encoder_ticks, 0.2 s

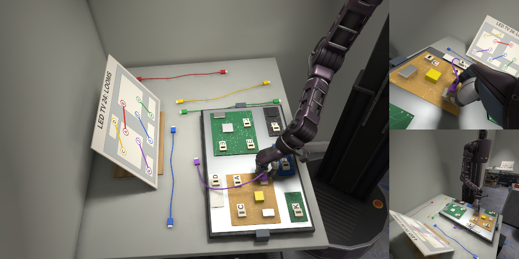R joints 0 13 -11 83 -25 -54 87, 455 -243 79, 27 12 -96, 54 -84 4, 4, tips 12 29 103, 13 53 105, 5 38 53, -9 36 47, -18 35 43. Torso joints 924. Base. Camera 1019 -71 1040, -50 -38 -78, -55 83 -6
2046,2192,1921,2989,1769,1430,3036,4,12,29,103,13,53,105,5,38,53,-9,36,47,-18,35,43,924,0,0,2048

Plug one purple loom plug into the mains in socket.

2055,2189,1901,2962,1739,1425,3071,0,18,67,79,21,14,78,5,38,53,-9,36,47,-18,35,43,924,0,0,2048
